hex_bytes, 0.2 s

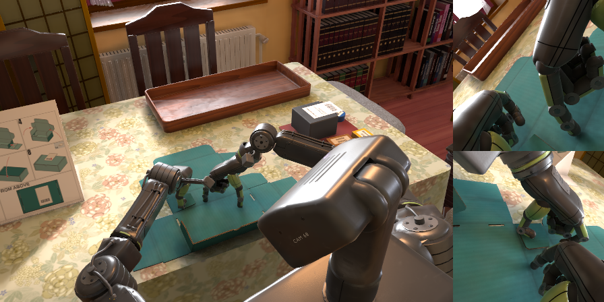R -46 776 841, -6 97 -25, -96 1 27, 59, tips 15 -3 124, 14 98 125, 6 44 74, -10 41 66, -21 39 60. L -152 783 877, -2 99 17, -12 17 -98, 29, tips 15 -17 107, 16 -77 107, 6 -44 74, -10 -40 66, -21 -39 59. Base. Camera 1544, -3 58 81, 100 5 0

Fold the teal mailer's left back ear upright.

8008008008008008008D37FC81380E8057EB80A8008008008008008008008008008007FE805800800800B33800800800800800800800800800800800800800800800800800800
